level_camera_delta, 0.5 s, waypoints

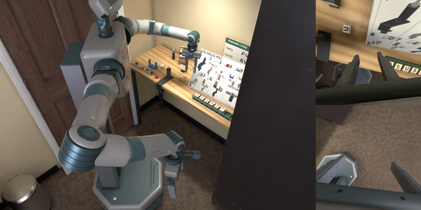R 43 964 521, 8 100 -2, -27 0 -96, 128. L 195 1086 1460, -2 100 -4, 93 0 -36, 50. Base. Camera 1249, -3 70 71, 100 4 0

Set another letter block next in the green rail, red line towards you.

R500500500 L460564599505538498500 B500500500
